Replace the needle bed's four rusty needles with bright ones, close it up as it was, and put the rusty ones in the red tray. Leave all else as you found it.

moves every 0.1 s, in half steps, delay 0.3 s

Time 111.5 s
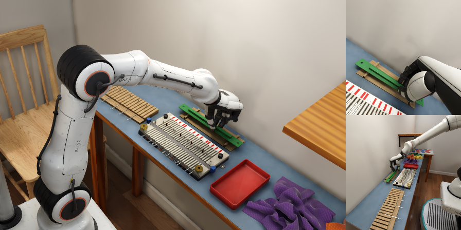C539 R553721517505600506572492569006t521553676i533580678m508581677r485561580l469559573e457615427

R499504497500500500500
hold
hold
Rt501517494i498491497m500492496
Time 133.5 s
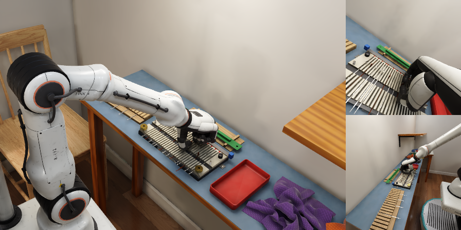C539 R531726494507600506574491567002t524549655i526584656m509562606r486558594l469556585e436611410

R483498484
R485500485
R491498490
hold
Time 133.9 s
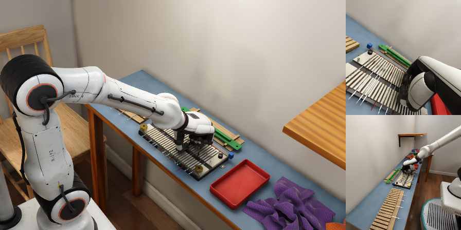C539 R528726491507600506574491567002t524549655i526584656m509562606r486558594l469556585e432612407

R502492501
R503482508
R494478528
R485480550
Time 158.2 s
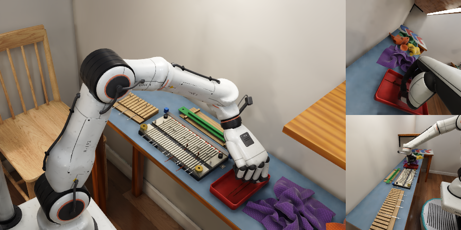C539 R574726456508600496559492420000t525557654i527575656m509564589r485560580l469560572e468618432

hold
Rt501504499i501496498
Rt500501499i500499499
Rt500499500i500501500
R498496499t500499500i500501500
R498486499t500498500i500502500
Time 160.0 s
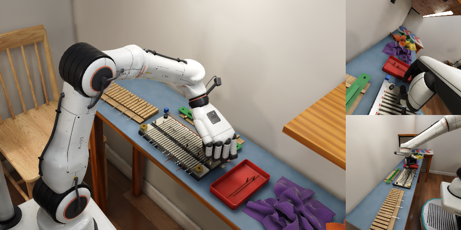C539 R548719475509599494559490420002t524549654i526584657m509563601r486557593l469557582e456615432

R451504533500500504500m500499502
R473502517
hold
hold
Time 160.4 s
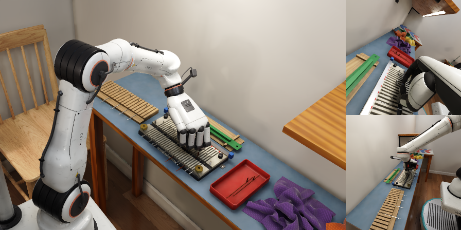C539 R528721489507600493560490421002t524549654i526584657m509562604r486557594l470556584e453616437

hold
R501508498
R501518498
R499522497
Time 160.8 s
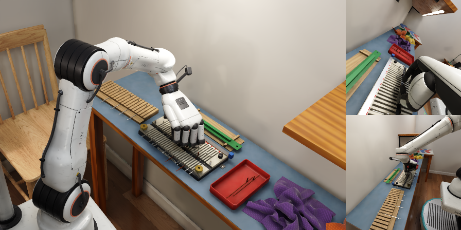C539 R526721491505600493560491420002t524549654i526584657m509562605r486557594l470556584e453616437

R499518497
hold
hold
hold
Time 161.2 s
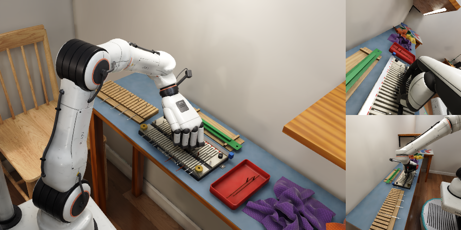C539 R526725491505600493560492420002t524549654i526584657m509562605r486557594l470556584e453617439

Rt500505500i500495500
hold
Ri500495500
Rt500503501i501495500
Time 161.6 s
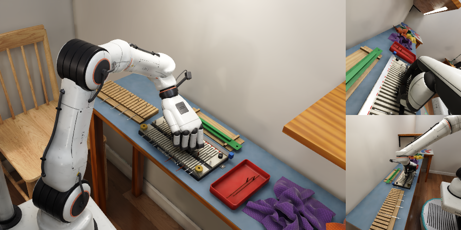C539 R526726491505600493560492420001t524550654i526583657m509562605r486557594l470556584e454617439

Ri501495500
Rt500503500i501495500
Rt500504500
Rt500502498i500498498
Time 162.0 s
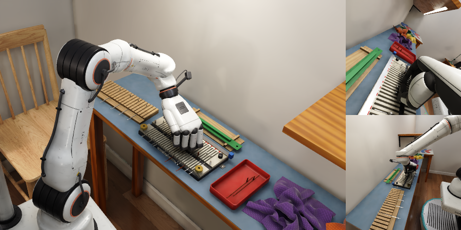C539 R526726491505600493560492420000t524555655i527577657m509562605r486557594l470556584e454617439

R500500500t501504497i501496497m500500496r500501496l500500497
Rt501505496i501494495r500500496l501501496
Ri501494497m500500495r500500496
R499498497t501505498m500500495r500500496l501501496
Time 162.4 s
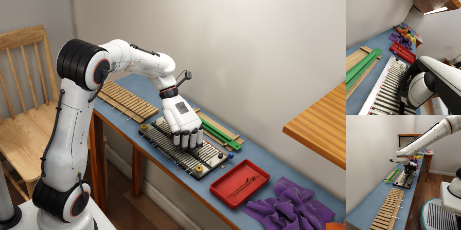C539 R526726491505600493560492420000t524556654i527575657m509562605r486557593l470556584e454617439

Rr500500496
Rm500500496r500501496l500501497
Rm500500496r500501496l500501497
R501496498
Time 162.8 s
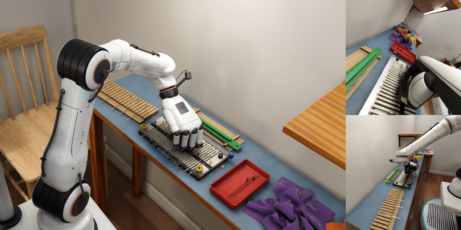C539 R526726491505600493560492420000t525557654i527575656m509562599r486557588l470557579e454617439

R501492498m500500496r500501496l500501497
R499480497m500500496r500501496l500501497
R499466497
R500458500m500501497r499502498l500501498
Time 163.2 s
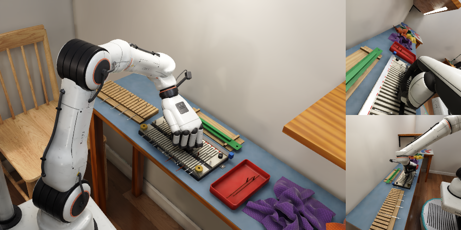C539 R526725491505600493560492420000t525557654i527575656m509562594r486558583l469558575e453617439

R500458500
R501470498
R501486498
hold
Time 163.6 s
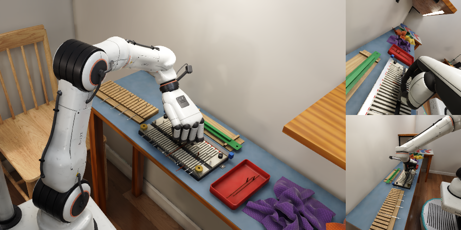C539 R526718491505600493560492420000t525557654i527575656m509563589r486560580l469560572e452616436

hold
R527498483
R556498467
R576498457
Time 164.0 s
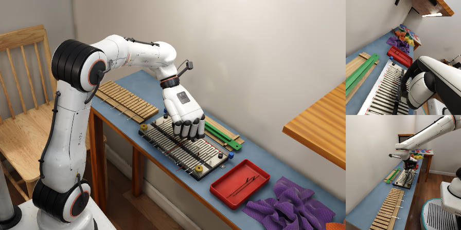C539 R526716491505600493560492420000t525557654i527575656m509563589r485560580l469560572e452615435

R584498453
R589498451
R589498451
R589498451
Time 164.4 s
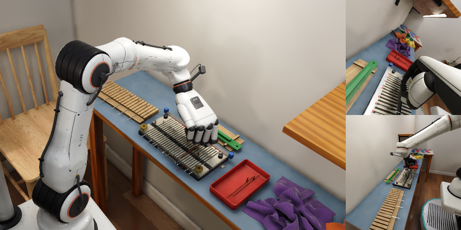C539 R539716484504600493560492420000t525557654i527575656m509563589r485560580l469560572e454616435

R589498451
R589498451
R586502452
R563520464501502494500
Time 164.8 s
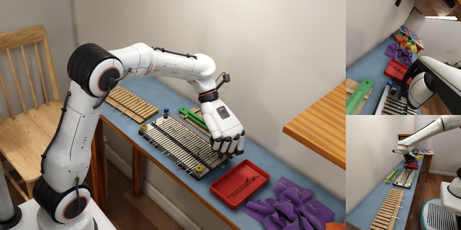C539 R560716472504600493560493420000t525557654i527575656m509563589r485560580l469560572e462617434

R541540476503502493500
R516548487506500492500
R503546493
R498526499502500494500
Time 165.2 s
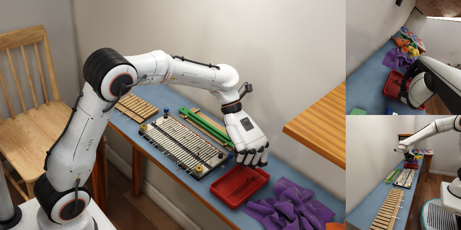C539 R574719465505600494559492420000t525557654i527575656m509563589r485560580l469560572e469620435

R497506501
hold
R498502499
Rt501504499i501496498m500501500
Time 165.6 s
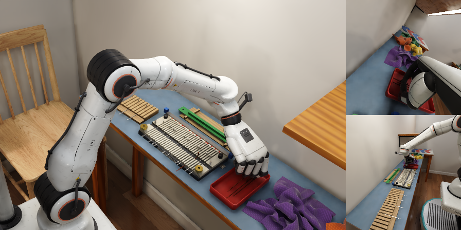C539 R576726464509600497559492420000t525557654i527575656m509563589r485560580l469560572e471621435

Rt500501499i500499499m500501500
Rt500499500i500501500m500499500
Rt500498500i500501500m500499500
R498500499t500497500i500502500
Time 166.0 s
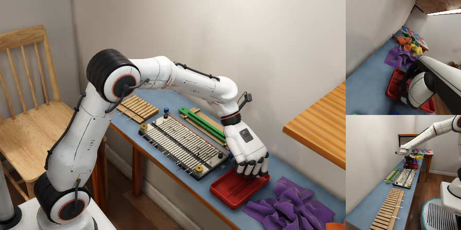C539 R576726464509600497559492420000t525557654i527575656m509564589r485560580l469560572e470620435

R498488499t500497500
R496474500t500493500i499507499m500500503r500499502l500499502
R489458504i499506500m500499508r501496504
R477454507t500497501i499505500m500500510r500498508l501498506
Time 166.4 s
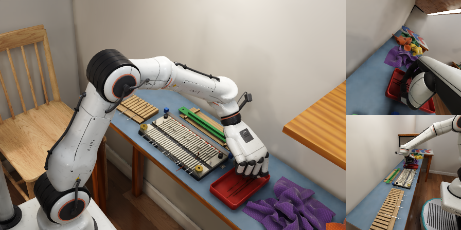C539 R576726464509600497559492420000t524554654i527577657m509563589r485560580l469560572e470620435

R445472522497500501500m500500509r500499506l502497508
R413496534497500503500m500500503r500500504l501498505
R399508541497498503500m499500503r500500503l500500502
R397510540498498504500m499500503r500500503l500500502
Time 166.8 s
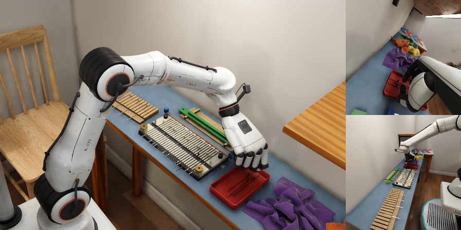C539 R570718466509600496559492420002t524550654i526584656m509562599r486558587l469557578e465618433

R400512539498500506500r500500503
R405512537m500500503r500500503l501500502
R421510531498500506500m500500503r500500503l501500502
R443506521
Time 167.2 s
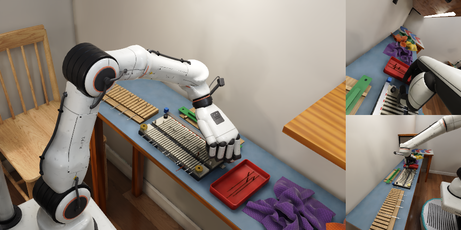C539 R548720476508600494560491420002t524550655i526584656m509562603r486557590l469556582e457616433

R472502510l500499502
R493500501r500500501l500499501
hold
hold
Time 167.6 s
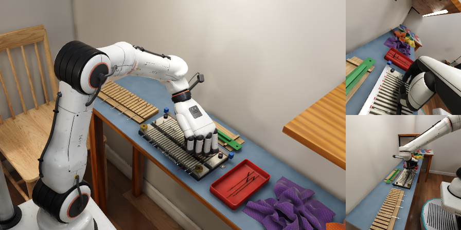C539 R536721481506600493560490421002t524550655i526584656m509562605r486557593l470556584e454615433

R498508499
R498518499
R498522499
R499518497
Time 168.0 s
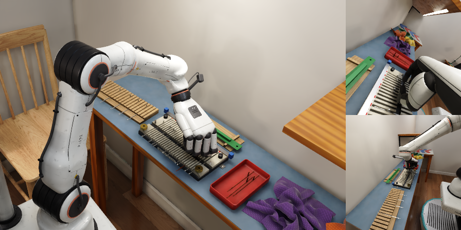C539 R535722481505600493560491420002t524550655i526584656m509562605r486557594l469555585e454615434

R499510497
hold
Rt500499500
hold
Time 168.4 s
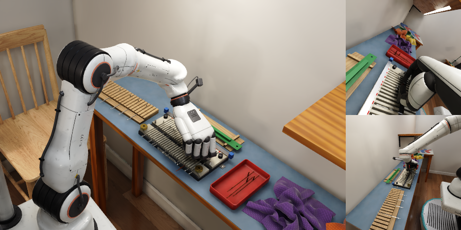C539 R535726481505600493560491420002t524550655i526584656m509562605r486557594l469555585e455616435

Rt500502500i500497500
Rt500505500i500495500
hold
Rt500504500i500495500
Rt500503500i501495500
Rt500503500i501495500
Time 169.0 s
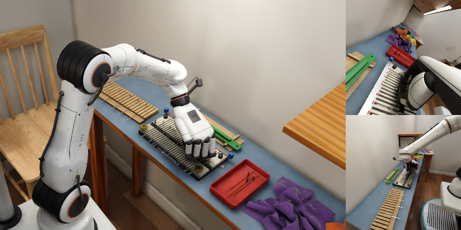C539 R535726481505600493560491420000t524553655i526581657m509562605r486557594l469555585e455616435

Rt500503500i501495500
Rt500499500i500499500
Rt500501498i500498498m500500499r500500499l501500499
Rt501504497i501495497m500500496r500500496l501501496
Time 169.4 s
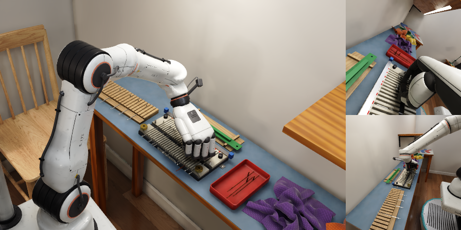C539 R535726481505600493560491420000t524556655i527576657m509562605r486557594l469555585e455616435

Rt501507496i501494496m500500495
Rm500500495r500500496l501501496
Rt501506498m500500495r500500496l501501496
Rm500500496r500500496
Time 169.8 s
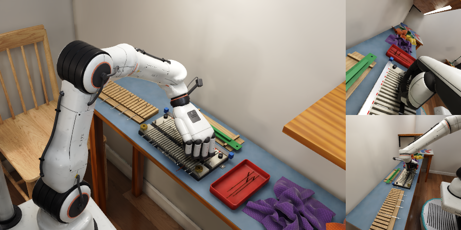C539 R535726481505600493560491420000t525557654i527575656m509562602r486557591l470556581e455616435

Rm500500496r500501496l500501497
R501498498m500500496r500501496l500501497
R501494498
R501488498m500500496r499501496l500501497
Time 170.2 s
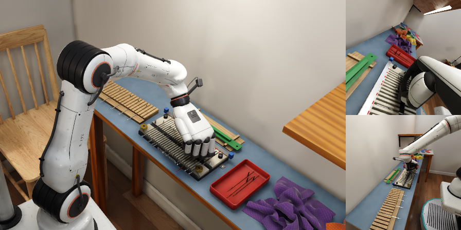C539 R535726481505600493560491420000t525557654i527575656m509562596r486557586l470557577e455616435

R499474497
R499462497m500501497r499501497l500501498
R498458499
R500460500m500502498r500502498
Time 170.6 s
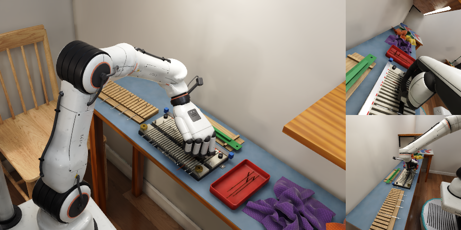C539 R535723481505600493560491420000t525557654i527575656m509562592r486558581l469559574e454615434

R501476498
hold
hold
hold
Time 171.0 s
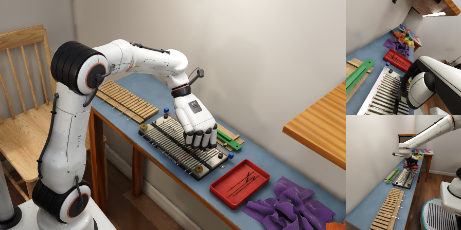C539 R535716481505600493560491421000t525557654i527575656m509564590r486560580l469559573e452615432

R530498482
R562498464
R582498451
R592498444
R595498441
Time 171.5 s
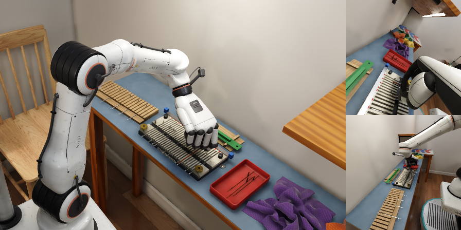C539 R540716478505600493560491420000t525557654i527575656m509564589r486560580l469559573e454615431

R591500446
R574518456502502496500
R556538466503502493500
R528548482504500491500
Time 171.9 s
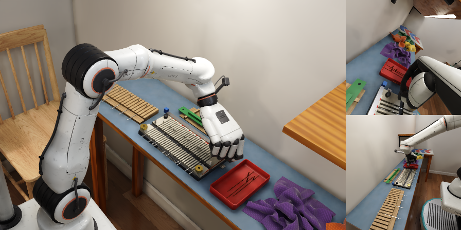C539 R559716467504600493560492420000t525557654i527575656m509564589r486560580l469559573e461616431

R505546493503500493500
R496530498502500494500
hold
hold
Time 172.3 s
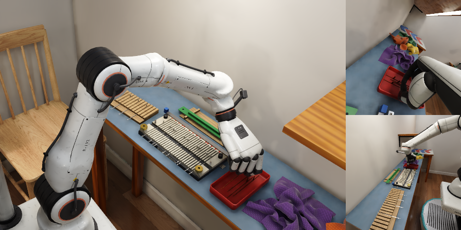C539 R570724461507600496559492420000t525557654i527575656m509564589r486560580l469559573e466618433

hold
Rt500502499i500497499
Rt500499500i500499500
Ri500501500
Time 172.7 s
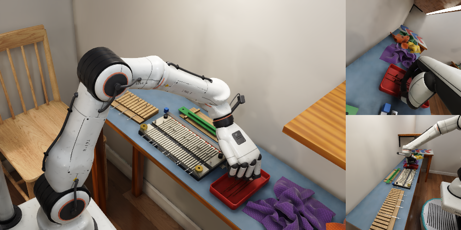C539 R570726461509600497559492420000t525557654i527575656m509564589r486560579l469559573e466618432

R501498498t500498500i500502499
R500488500t500498500i500502499
R497474501500498500500t500497500i500503500
R490458509501488498500t500494500i499506500m500498506r500500504l501498503
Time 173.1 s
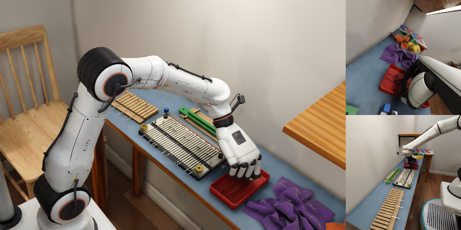C539 R570726461509600497559492420000t524556654i526577656m509564589r486560579l469559573e466618432

R478454521500476500500t500495501m500497510r500498505l501496505
R460472537500458500500m500497511r500496506l501497507
R448492549500442500500i500501501m500500507r500498507l500499504
R442500553500438500500m500501506l500500503
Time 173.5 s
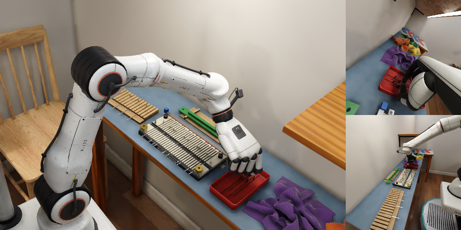C539 R568719463509600497566492426000t524551654i526583656m509562595r486559583l470557575e461616429

R443502556502436501500m500500503r500500506l501500502
R443502556504436502500m500500503r500500503l501500502
R442502558504434502500m500500502r500500503l501500502
R442502558502434501500r500500502l500500503
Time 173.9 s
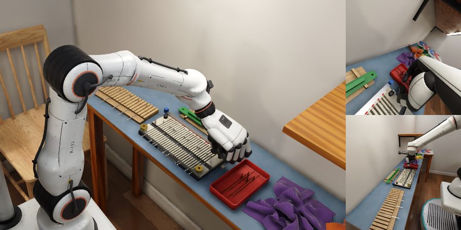C539 R556718475510600500592491463002t524549655i526584657m509561603r486557590l469556580e448612421

R445502557502436501500
R446502553504438502500l500500502
R451502548504442502500
R460502542504452502500
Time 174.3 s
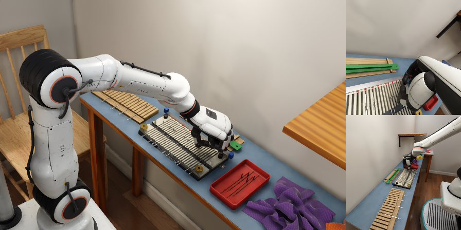C539 R544719489508600504599492511001t524550655i526584657m509561605r486557593l470556584e440611413

R468500534504460502500
R473500527503468503500
R475502528503468503500
R474502530504468502500
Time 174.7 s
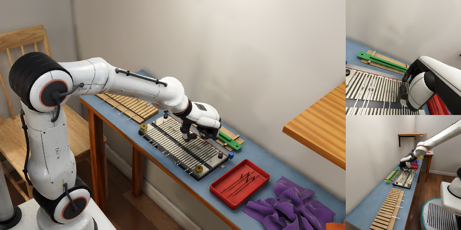C539 R535720498506600507589492544001t524550655i526584657m509561605r486557594l469556584e437611411

R475502528504470502500
R473500527502470501500
R472500529502468501500
R471500531502466501500
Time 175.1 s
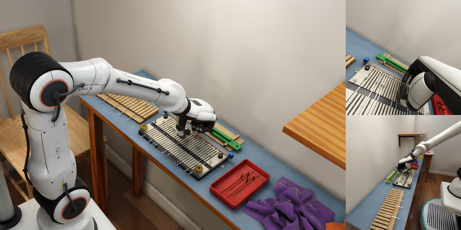C539 R529720505504600508574492566001t524550655i526584657m509561605r486557594l469556584e438611411

R468502534502462501500
R466502538504460502500
R462500542504456502500
R454500550502446501500
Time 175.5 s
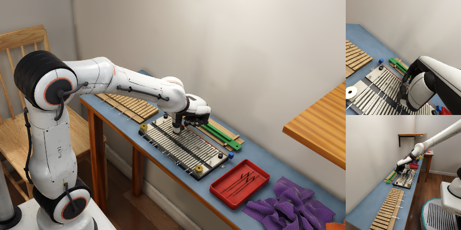C539 R522721511502600508555492583001t524550655i526584657m509561605r486557594l469556584e440611413

R446502559502438501500
R443504560502436501500
R443502560504434502500
R444502559504434502500
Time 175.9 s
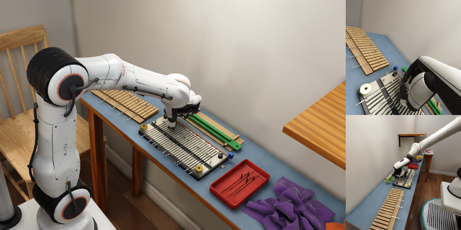C539 R513721522500600508518492598001t524550655i526584657m509561605r486557594l469556584e446612420

R443502560502434501500
R443502560502434501500
R446504555501438503500
R453504547501448503500
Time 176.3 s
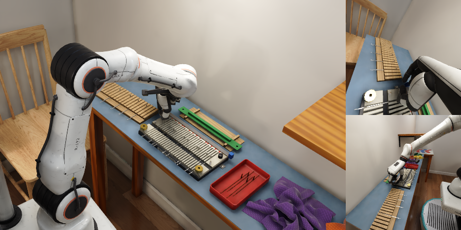C539 R500722536498600508469492595001t524550655i526584657m509561605r486557594l469556584e456615432

R468502534501462503500
R485500515501482503500
hold
R499498497
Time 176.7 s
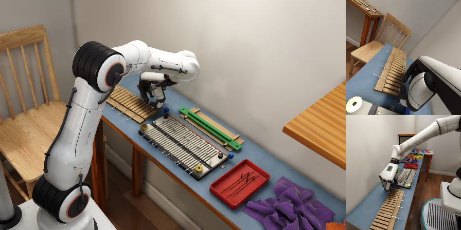C539 R490723547495600506435492575001t524550655i526584657m509561605r486557594l469556584e462621445

hold
R499500497
R499510497
R497518497
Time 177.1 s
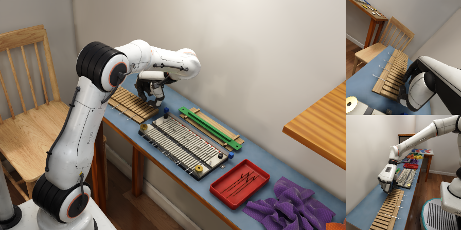C539 R490723547494600506433492574001t524550655i526584657m509561605r486557594l469556584e463621445

R499520497
R498514499
hold
hold
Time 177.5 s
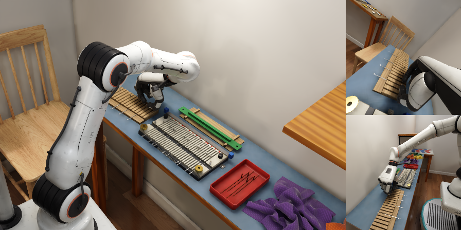C539 R489726547494600506433492574001t524550655i526584657m509561605r486557594l469556584e463622446

hold
hold
hold
hold
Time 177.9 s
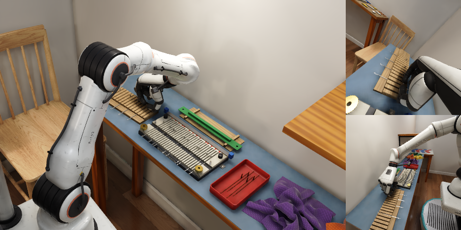C539 R489727547494600506433491574001t524550655i526584657m509561605r486557594l469556584e464622447

hold
hold
hold
Rt500505500i500495500
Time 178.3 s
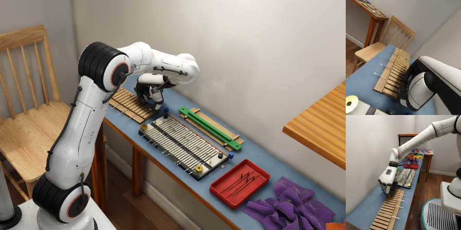C539 R489727547494600506433491574001t524550655i526584657m509561605r486557594l469556584e464622447

hold
Rt500505500i500494500
Rt500504500i501494500
Rt500503500i501494500
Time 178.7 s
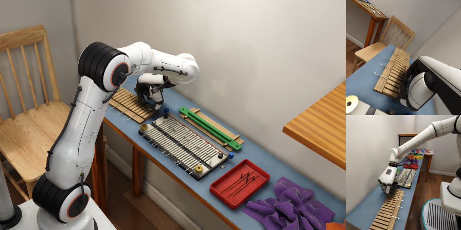C539 R489727547494600506433491574000t524553655i526581657m509561605r486557594l469556584e464622447

Rt500503500
Rt500500499i500498498
Rt501503498i501497497m500501498r500501498l501500498
Rt501505496i501494496m500499495r500500496l501501496
